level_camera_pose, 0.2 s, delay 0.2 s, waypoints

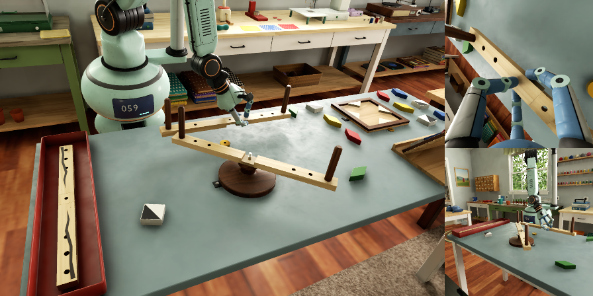R 109 530 935, 54 81 22, -75 59 -31, 22, tips 0 -9 140, 23 8 146, -22 7 145. Base. Camera 1371, 4 58 81, 100 -6 0
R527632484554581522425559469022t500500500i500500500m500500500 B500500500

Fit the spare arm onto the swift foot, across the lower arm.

R527632484554581523426559468007t500502500i468492482m533492481
